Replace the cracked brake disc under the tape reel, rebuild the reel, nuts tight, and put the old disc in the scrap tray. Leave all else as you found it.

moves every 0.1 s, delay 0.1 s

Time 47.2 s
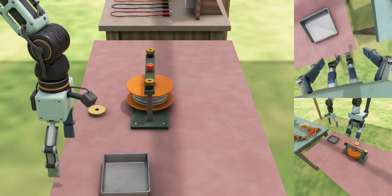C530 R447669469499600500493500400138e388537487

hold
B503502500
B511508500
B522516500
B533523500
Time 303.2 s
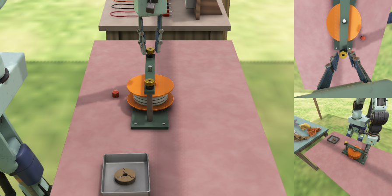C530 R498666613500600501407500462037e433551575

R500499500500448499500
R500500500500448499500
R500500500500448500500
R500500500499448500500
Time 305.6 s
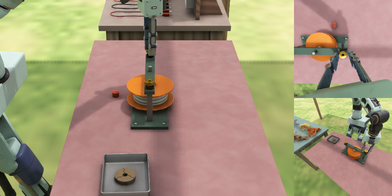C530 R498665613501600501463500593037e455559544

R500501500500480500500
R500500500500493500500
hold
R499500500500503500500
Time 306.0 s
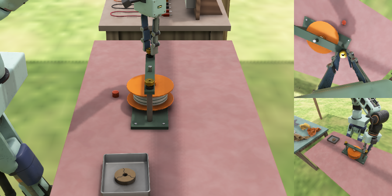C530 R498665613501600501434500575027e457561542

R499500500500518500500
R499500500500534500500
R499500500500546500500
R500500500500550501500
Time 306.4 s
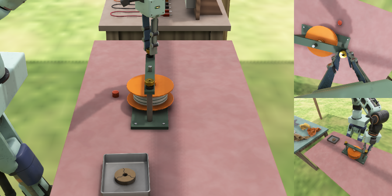C530 R498665613501600501456500590026e456559544

R499500500500552501500
R499500500500552501500
R499500500500552501500
R499500500501552500500
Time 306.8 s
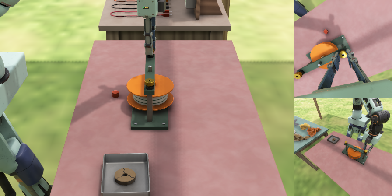C530 R498665613501600500531500595026e451556549

R499500500501552500500
R500500501501551501500
R500500501501551500500
R500500501501553500500
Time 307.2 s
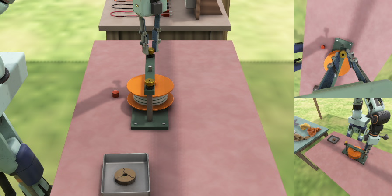C530 R498665613500600499589500546026e448553555

R500500501501552500500
R500500501500552500500
R500500501500551500500
R500500501501552500500
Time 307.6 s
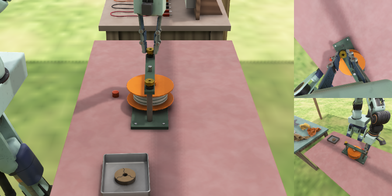C530 R498665613500600499595500469026e444552560

R500500501501552500500
R500500501501551500500
R500500501501551501500
R500500501501552500500
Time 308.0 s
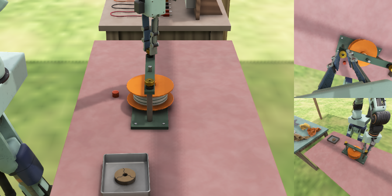C530 R498666613500600499546499411026e440551565

R500500501501551500500
R500500500501552500500
R500500500501552500500
R500500500501552500500
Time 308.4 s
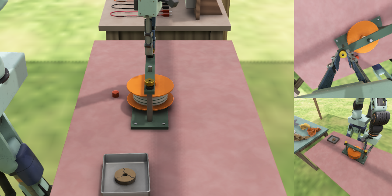C530 R498666613499600499470499405026e436551570

R500500500502551500500
R500500500502551500500
R500500500501552500500
R500500500501552500500
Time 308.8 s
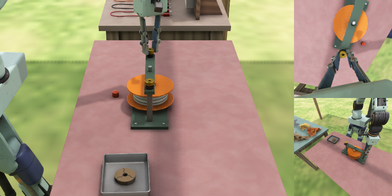C530 R498666613499600500411499454026e433551575

R500500500501553500500
R500500500500552500500
R500500500500551500500
R499500500500550500500
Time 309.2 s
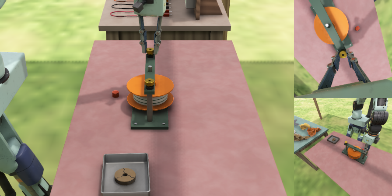C530 R498666613500600501405500531026e429552580

R499500500500544500500
R499500500500534501500
R499500500500520501500
hold
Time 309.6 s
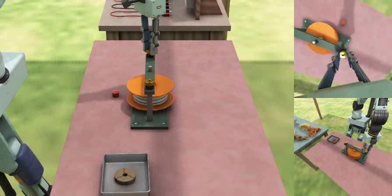C530 R498666613501600500443500582026e425553584

hold
R499500500500500501510
R499500500500497501500
R499500500500482500500
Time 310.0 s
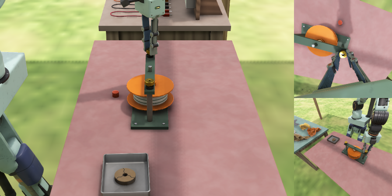C530 R498666613501600500448500586026e425553585

R501500500500466500500
R501499500500456500500
R501499500500451500500
R500499500500449500500
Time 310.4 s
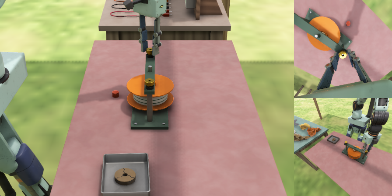C530 R498666613500600500416500555036e427552582

R500500500500448500500
R501500500500448499500
R501500500500448499500
R500500500500448500500
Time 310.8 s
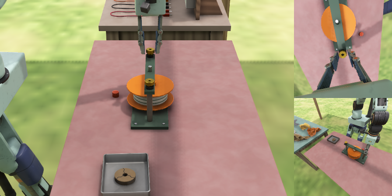C530 R498666613500600500402500481036e431551576

R500500500500449500500
R500500500500448500500
R499500500500448500500
R500500500500448500500
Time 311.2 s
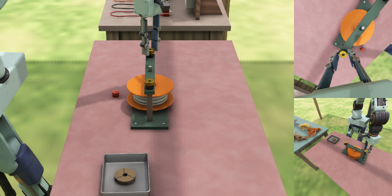C530 R498665613499600500444500417036e435550571

R500500499500449500500
R500500499500449500500
R500501500500448500500
R500500500500449500500
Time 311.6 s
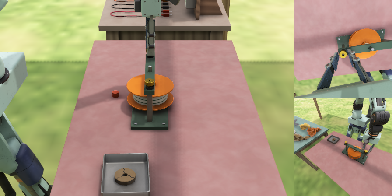C530 R498665613499600500520500402036e439550566

R500500500500448499500
R500500500500449499500
R500500500500448500500
R500500500500448500500
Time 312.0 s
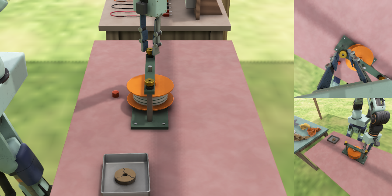C530 R498666613500600499583500444036e442551561

R500500500500448500500
R500500500499449500500
R500500500500449499500
R500500500500448499500
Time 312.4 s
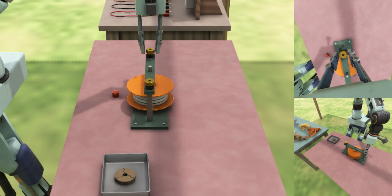C530 R498665613500600499598500519036e446553556

R500500500500448500500
R500501501500447500500
R500501500500448500500
R500500499500448500500
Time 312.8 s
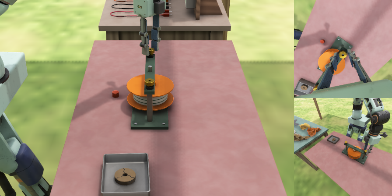C530 R498666613501600500556500583036e450555551

R500500500500448500500
R500500500500448499500
R500500500500449499500
R500500500500456500500e510511488
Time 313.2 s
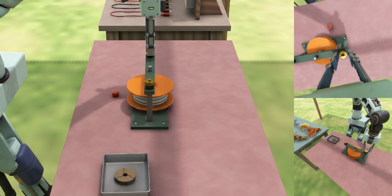C530 R498666613501600500481500598036e454558546

R500500500500465500463
R500501500500479500500
hold
hold
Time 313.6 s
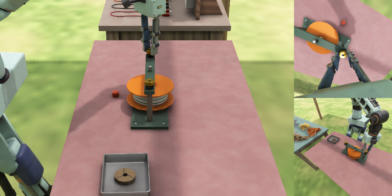C530 R498665613501600501435500576027e457561542

R500500500500503500500
R500500500500518500500
R499501500500535500500
R499500500500545501500
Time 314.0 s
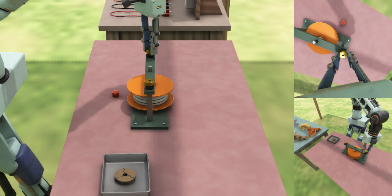C530 R498665613501600501443500582026e457561543

R500500500500549501500
R499500500500552501500
R499500500500552500500
R499500500501552500500
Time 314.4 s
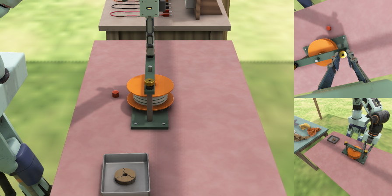C530 R498666613501600500512500599026e453557548

R499500500501552501500
R500500500501551501500
R500500501501551500500
R500500501500552500500
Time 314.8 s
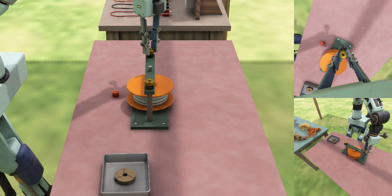C530 R498666613500600499578500562026e449554553

R500500501500552500500
R500500501500552500500
R500500501500551500500
R500500501501552500500
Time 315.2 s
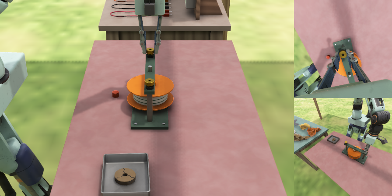C530 R498666613500600499599500489026e445552558

R500500501501553500500
R500500501501552501500
R500500501501551501500
R500500501501552500500
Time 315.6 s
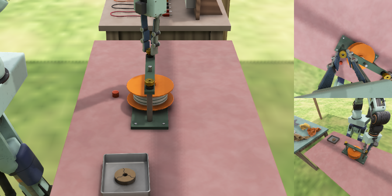C530 R498666613500600499562499422026e441551563

R500500501501551500500
R500500500501552500500
R500500500501553500500
R500500500502552500500
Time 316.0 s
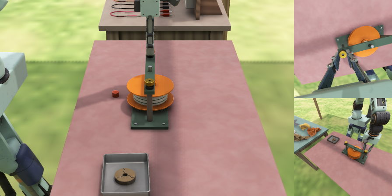C530 R498666613499600499489499401026e437551568

R500500500502552500500
R500500500501552500500
R500500500501553500500
R500500500501552500500
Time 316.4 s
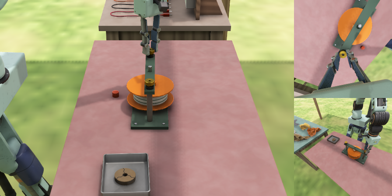C530 R498666613499600500422499438026e434551573

R500500500501552500500
R500500500500551500500
R500501500500551500500
R500501500500552500500
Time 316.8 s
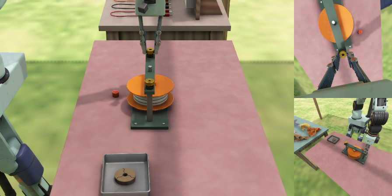C530 R498666613500600501401500511026e430552578

R499501500500551500500
R499501500500545500500
R499501500500535500500
R499501500500520500500
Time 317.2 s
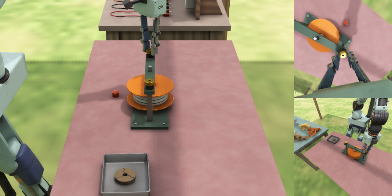C530 R498666613501600500434500575026e426553583

hold
hold
R499500500500499500510
R499500500500496500500
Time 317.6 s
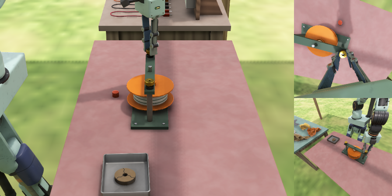C530 R498666613501600500448500586026e425554585

R500500500500482500500
R501500500500466500500
R501500500500456500500
R500499500500451500500
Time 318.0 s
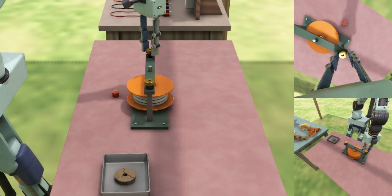C530 R498666613501600500428500569036e427553583

R500499500500448500500
R500500500500448500500
R501500500501447499500
R501500500501448499500
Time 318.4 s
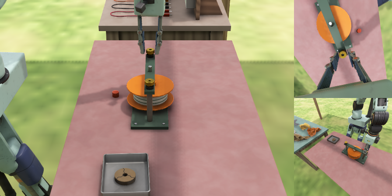C530 R498666613500600500400500500036e431551577

R500499500500449500500
R500500500499449500500
R500500500500448500500
R500500500500448500500
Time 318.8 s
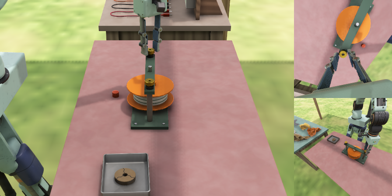C530 R498666613499600500429500430036e434551572

R500500500500448499500
R499501500500447499500
R500500499500449500500
R500500500499449500500
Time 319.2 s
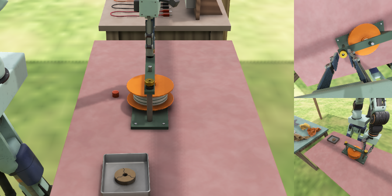C530 R498666613500600500500500400036e438550567

R500500500500449500500
R500500500500449500500
R500500499500448500500
R500500500500448500500
